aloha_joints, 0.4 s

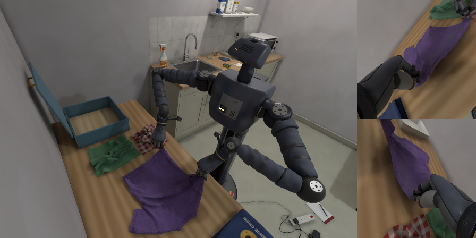R joints 72 71 -100 128 48 -40 34, 422 -208 905, 0 0 -100, 78 62 0, 0, tips 14 49 122, 22 50 126, 5 48 125, -13 47 122, -28 49 109. L joints 63 50 -80 136 39 -75 61, 413 99 964, 0 0 -100, -90 44 0, 0, tips 12 -46 123, 23 -52 126, 4 -52 126, -13 -46 122, -28 -49 110. Torso joints 740. Base. Camera 890 327 1690, -58 -52 -62, -71 69 9
[1.106, 0.869, -1.400, 2.377, 0.676, -1.316, 1.059, 0.00, 0.012, -0.046, 0.123, 0.023, -0.052, 0.126, 0.004, -0.052, 0.126, -0.013, -0.046, 0.122, -0.028, -0.049, 0.110, 1.261, 1.238, -1.743, 2.229, 0.834, -0.700, 0.591, 0.00, 0.014, 0.049, 0.122, 0.022, 0.050, 0.126, 0.005, 0.048, 0.125, -0.013, 0.047, 0.122, -0.028, 0.049, 0.109, 0.740, 0.000, 0.000, 0.000]

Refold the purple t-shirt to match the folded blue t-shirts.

[1.026, 0.880, -1.441, 2.385, 0.562, -1.288, 1.083, 0.00, 0.021, -0.084, 0.097, 0.018, -0.025, 0.112, 0.005, -0.038, 0.118, -0.013, -0.047, 0.122, -0.028, -0.049, 0.109, 1.177, 1.235, -1.752, 2.226, 0.708, -0.665, 0.656, 0.00, 0.021, 0.084, 0.098, 0.018, 0.025, 0.112, 0.005, 0.035, 0.118, -0.013, 0.048, 0.122, -0.028, 0.050, 0.109, 0.740, 0.000, 0.000, 0.000]
